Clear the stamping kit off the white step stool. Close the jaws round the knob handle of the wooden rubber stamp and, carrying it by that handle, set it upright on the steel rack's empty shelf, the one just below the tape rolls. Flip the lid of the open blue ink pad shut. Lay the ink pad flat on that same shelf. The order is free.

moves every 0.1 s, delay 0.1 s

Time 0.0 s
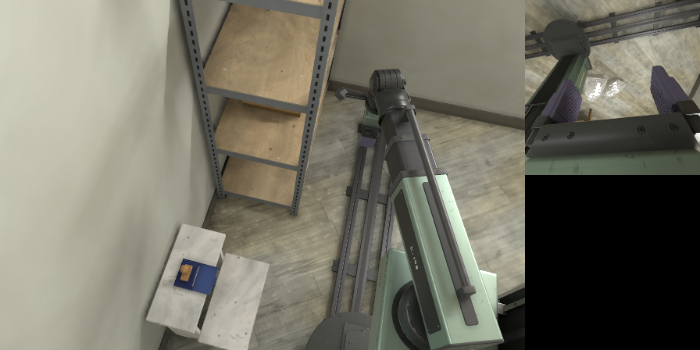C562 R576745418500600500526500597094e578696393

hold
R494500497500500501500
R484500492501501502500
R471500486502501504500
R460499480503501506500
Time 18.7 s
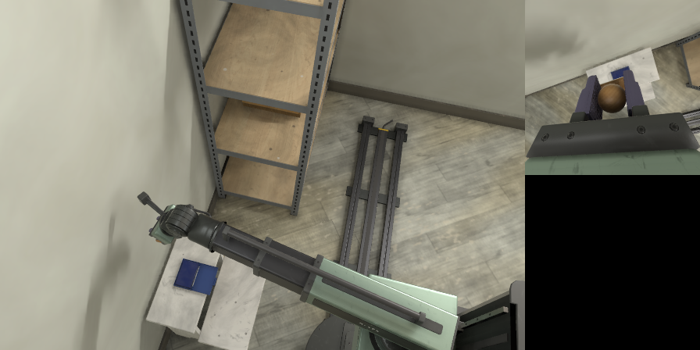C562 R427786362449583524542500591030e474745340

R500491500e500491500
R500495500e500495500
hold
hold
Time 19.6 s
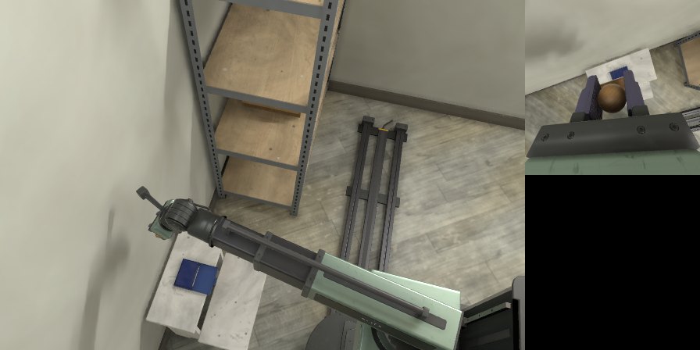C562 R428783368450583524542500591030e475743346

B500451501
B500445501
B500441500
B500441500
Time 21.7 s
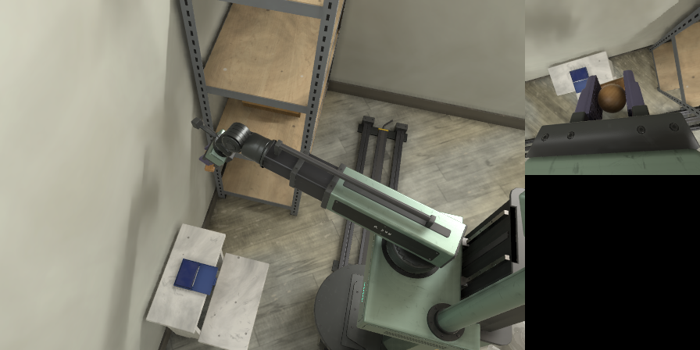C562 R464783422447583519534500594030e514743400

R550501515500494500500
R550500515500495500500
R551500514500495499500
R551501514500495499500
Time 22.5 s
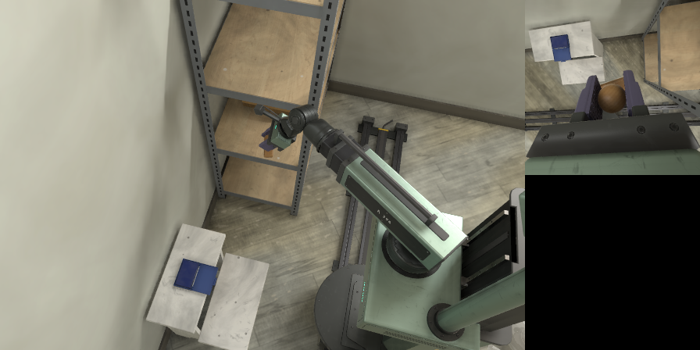C562 R510783434445583510518500598030e554743410

R551501514500498499500
R551501514500498499500
R551501515
R551501515
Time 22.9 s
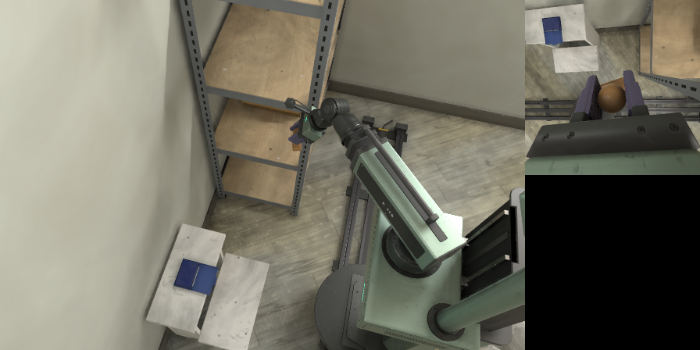C562 R530783440444583508514500599030e568743413

R551501515
R550501518500502499500
R548501523500503499500
R543501530500503499500
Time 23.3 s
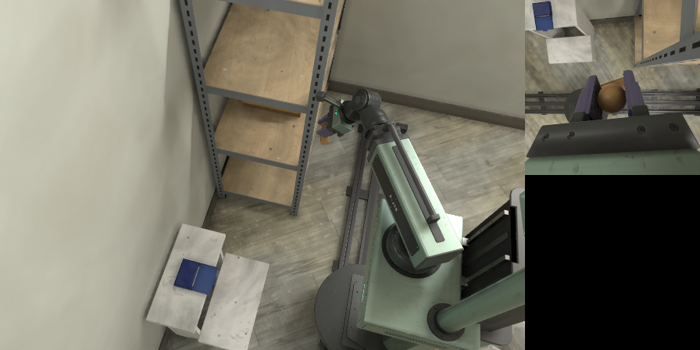C562 R555783448445583509516500599030e589743420

R538501537500504499500
R532501544500505499500
R526501548500506500500
R519501551500506500500
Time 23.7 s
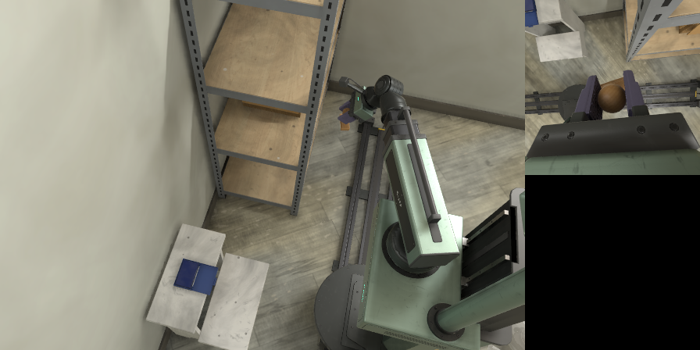C562 R571783464445583512522500598030e600743436

R513501553500506499500
R508500555500507499500
R504500555500507500500
R499500556500508500500
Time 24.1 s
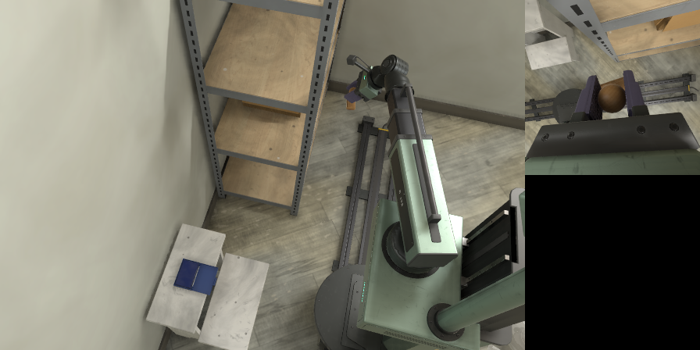C562 R577783488447583517531500595030e603743457

R495500556500508500500
R491500555500508499500
R489500554500509499500
R486500554501509500500
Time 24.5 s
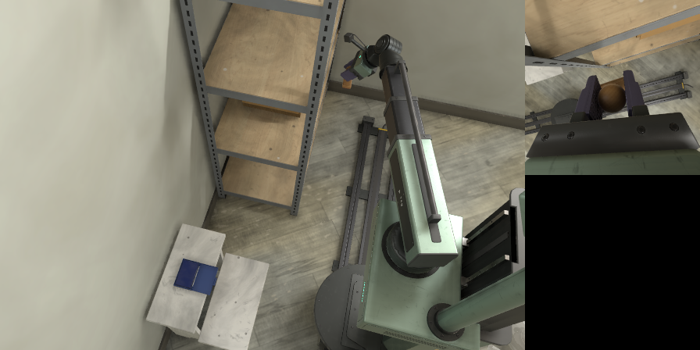C562 R575783512450583523542501591030e599743478

R483500553501509500500
R481500552500509500500
R479499551500509500500
R477499551500509500500
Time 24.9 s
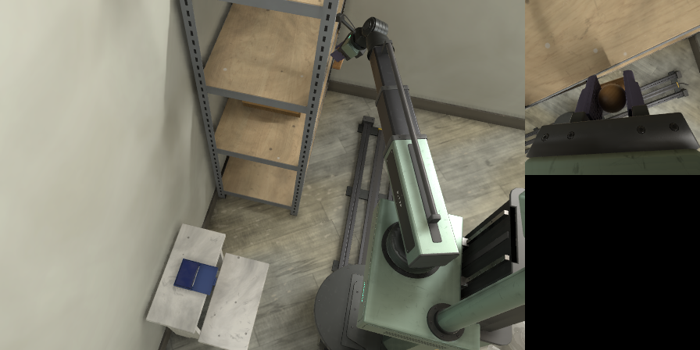C562 R568783534453583529553500585030e591743498

R477500551500509500500
R477500551501508500500
R477500549501508500500
R480500543500508500500
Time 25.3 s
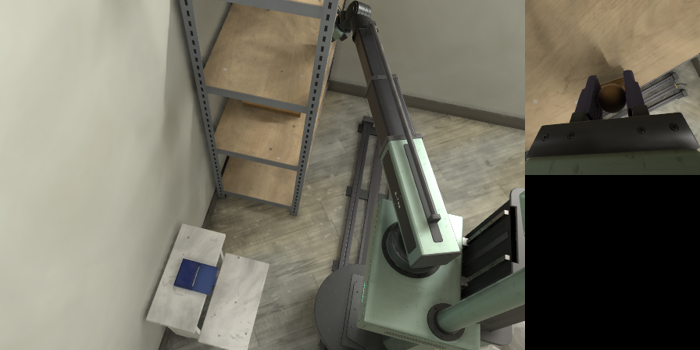C562 R558783557457583535563500577030e581743517

R483500535500507500500
R488499525501505500500
R492500517501503500500
R495500509
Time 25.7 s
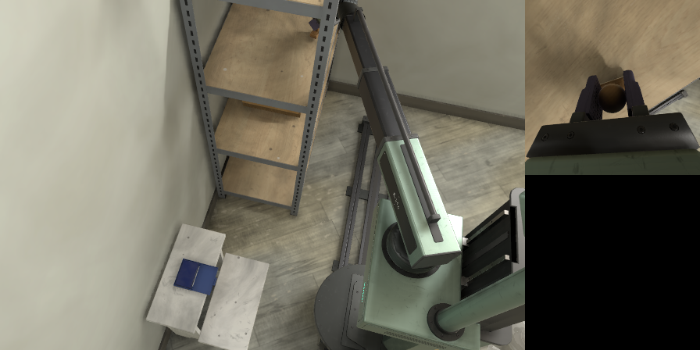C562 R552783570460583539570500571030e575743527

hold
hold
hold
hold
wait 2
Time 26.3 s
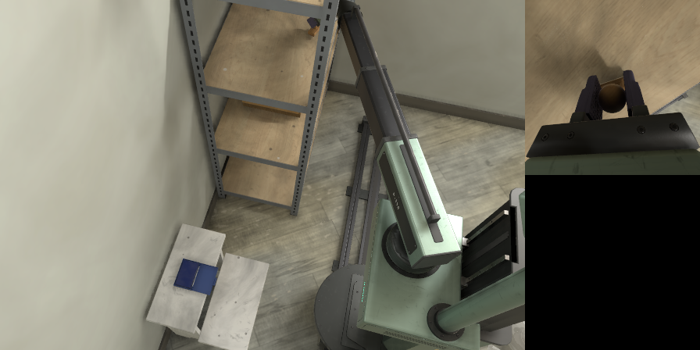C562 R551783572461583539571500571030e574743528

R500501500
R500502500
R500502500
R500503500
R500504500
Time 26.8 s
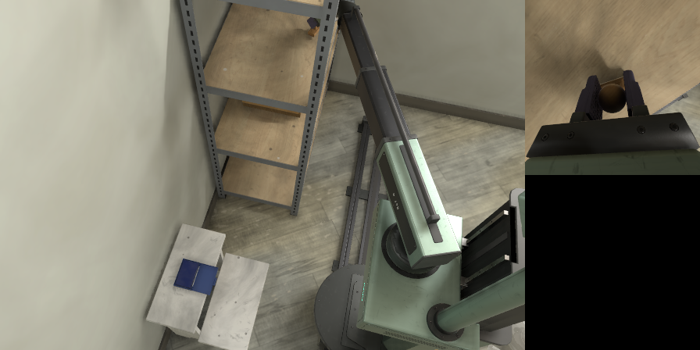C562 R551784572461583539571500571030e574743528

R500505500
R500504500
R500504500
R500505500
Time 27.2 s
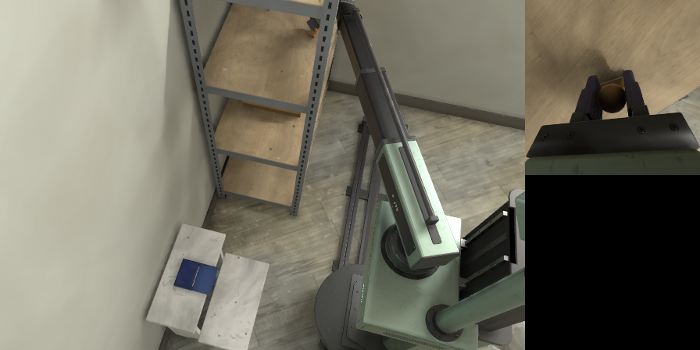C562 R551786572461583539571500571030e574746528

R500505500
R500500500e500499500
hold
hold
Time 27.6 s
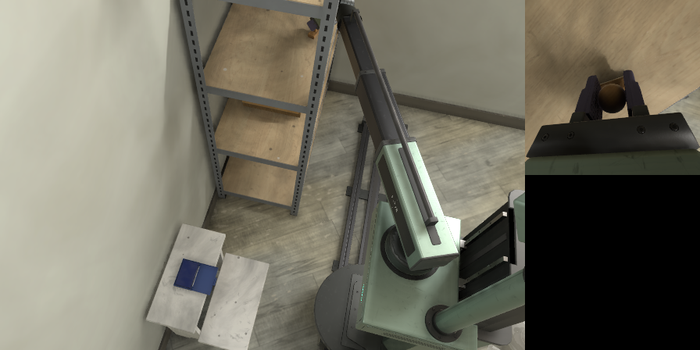C562 R551787572461583539571500571030e574746528

hold
hold
R500500500500500500520
hold
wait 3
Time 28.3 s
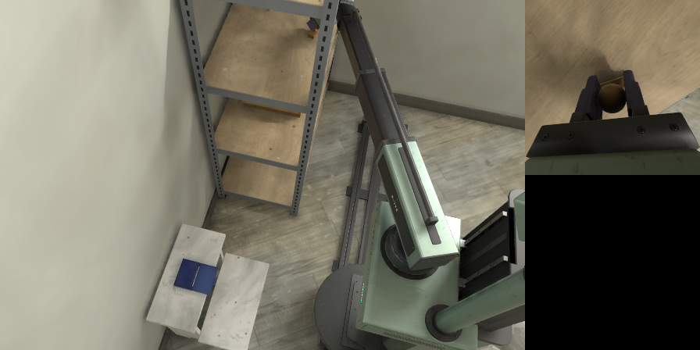C562 R551787572461583539571500571030e574746528

hold
R501500500500500500540
R508500492500500500540
R517500482500500500530
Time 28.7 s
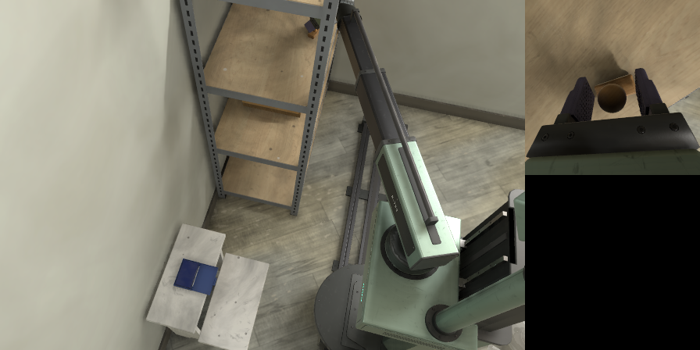C562 R552787571461583539571500571071e575746526

R527500470500499500500
R534500460500498500500
R531500452500495500500
R525500448501492499500
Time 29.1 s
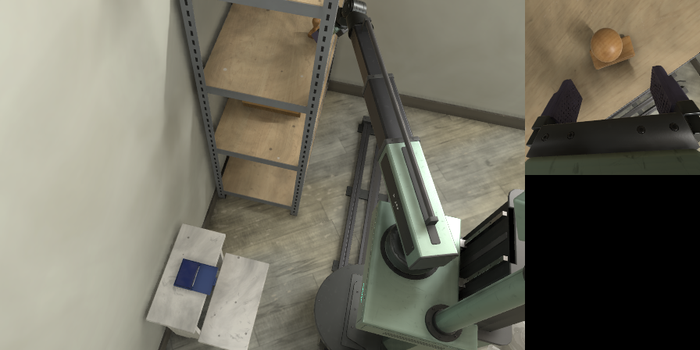C562 R562787559460583539569500572094e584746515

R519501445501489499500
R516501443500488499500
R513501443500487499500
R510500442501486499500
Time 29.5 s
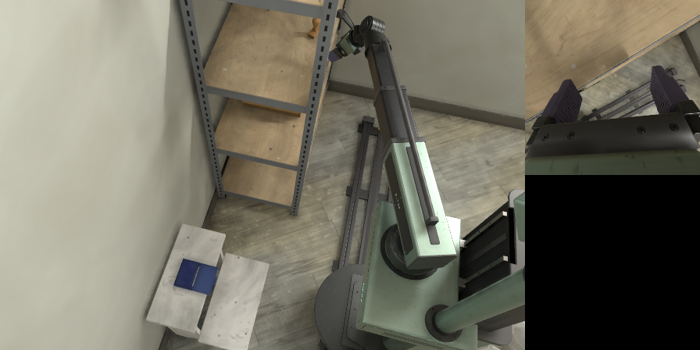C562 R572787531455583533556498583094e596746488

R509500442501485499500
R507500441500485499500
R505500441500485499500
R503500440500485500500
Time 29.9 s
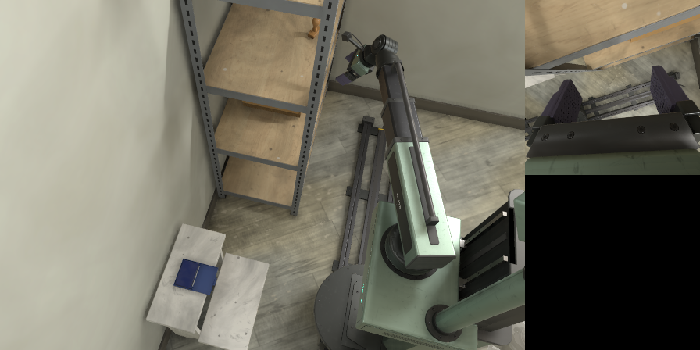C562 R576787505450583524536495593094e601746466

R500500440500486500500
R497501440500486500500
R493501441499486500500
R489500442498487500500
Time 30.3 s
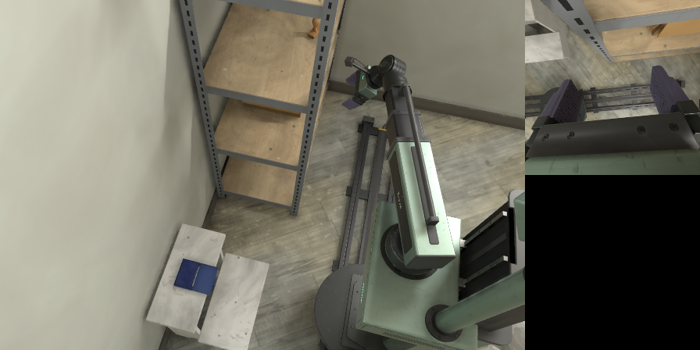C562 R576787478446583513515494599094e602746444

R482499444499487500500
R475500447500486500500
R466500452501486500500
R459500458503486500500
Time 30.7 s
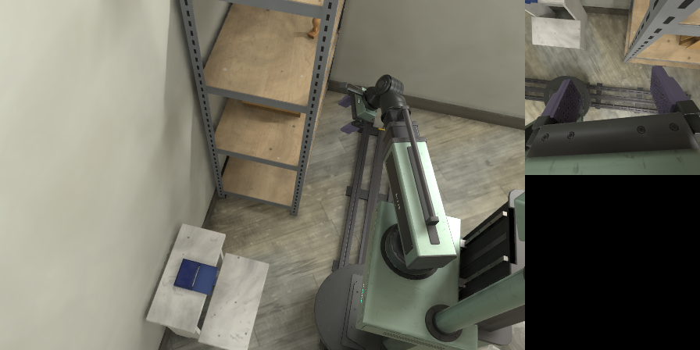C562 R568787457444583503498495600094e597746430

R454500463504486500500
R451500468505486500500
R448500473506486501500
R446500476506487501500
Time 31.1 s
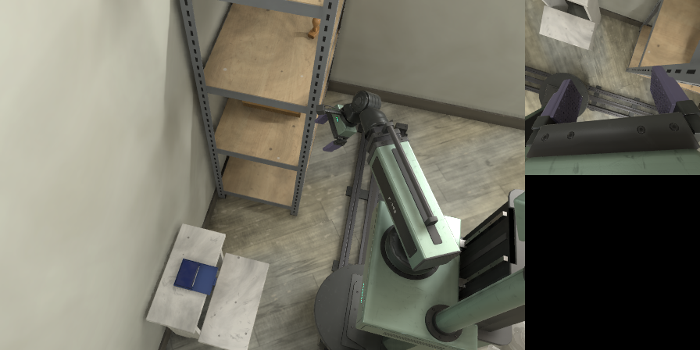C562 R546787438445584496474487596094e577746415

R446500476506487501500
R447499474507487501500
R448499472508488502500
R449499470508488502500
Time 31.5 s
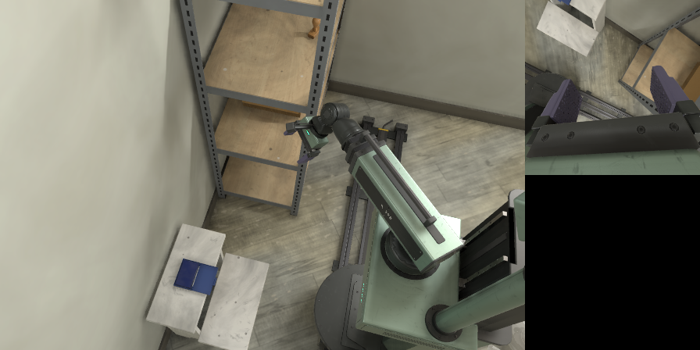C562 R522787427446584495457477587094e559746407

R451499467509488502500
R453498464509489503500
R455498461509489503500
R457498459510489502500
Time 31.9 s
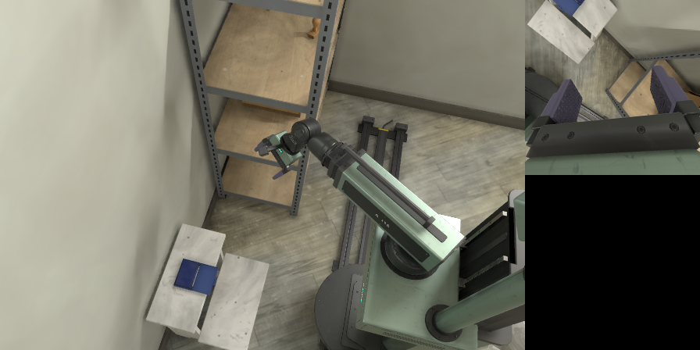C562 R501787412445583497443465574094e544746394

R459498458511490502500
R461498457511490503500
R463497456511491502500
R465497455511491502500
